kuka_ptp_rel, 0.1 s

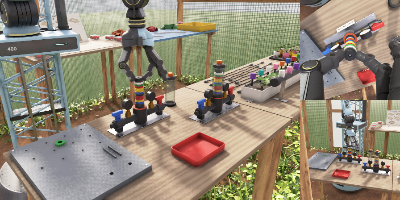R joints -17 36 22 107 -20 41 -25, 588 355 181, 0 -1 -100, 25 97 -1, 22, tips 0 -24 175, 30 95 177, 0 21 177, -30 95 176. Torso joints 520. Camera 1447 -20 459, -83 41 -37, 45 89 -2

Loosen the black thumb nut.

PTP_REL {A1 2.01, A2 0.64, A3 2.64, A4 -0.07, A5 -2.22, A6 0.64, A7 -8.85}
GRIP(7.3)
